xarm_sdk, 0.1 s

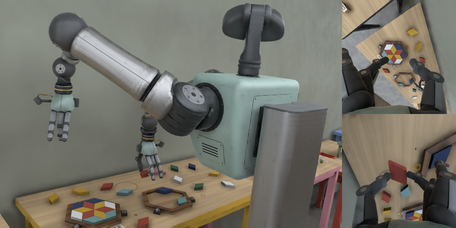R 601 -90 75, 1 0 -100, -100 -6 -1, 34, tips 0 -28 145, 23 82 143, 0 24 146, -23 81 144. L 582 320 302, 0 0 -100, 83 -55 0, 47, tips 0 34 145, 23 -103 129, 0 -31 147, -23 -103 129. Base. Camera -505 818 646, 72 -67 -20, -67 -74 10
right.set_servo_cartesian([600.5, -89.7, 75.3, -179.5, -0.2, -86.5])
right.set_gripper_position(229)
right.move_thumb(0.0, -27.6, 144.6)
right.move_index(23.0, 82.5, 143.0)
right.move_middle(0.0, 24.1, 146.0)
right.move_ring(-23.0, 81.3, 143.6)
left.set_servo_cartesian([582.4, 320.1, 302.1, -179.8, 0.3, 56.6])
left.set_gripper_position(317)
left.move_thumb(0.0, 33.6, 145.0)
left.move_index(23.0, -103.2, 128.6)
left.move_middle(0.0, -31.2, 146.9)
left.move_ring(-23.0, -103.2, 128.6)
base.move(0.0, 0.0, 0.0)

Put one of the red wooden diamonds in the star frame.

right.set_servo_cartesian([581.5, -88.0, 75.8, -179.6, -0.3, -77.5])
right.set_gripper_position(128)
right.move_thumb(0.0, -20.1, 142.8)
right.move_index(23.0, 78.9, 144.8)
right.move_middle(0.0, 15.1, 143.6)
right.move_ring(-23.0, 78.4, 144.6)
left.set_servo_cartesian([582.2, 319.9, 302.4, -179.8, 0.1, 56.6])
left.set_gripper_position(315)
left.move_thumb(0.0, 33.4, 145.1)
left.move_index(23.0, -103.3, 129.0)
left.move_middle(0.0, -31.1, 147.0)
left.move_ring(-23.0, -103.3, 129.0)
base.move(0.0, -0.1, 0.0)
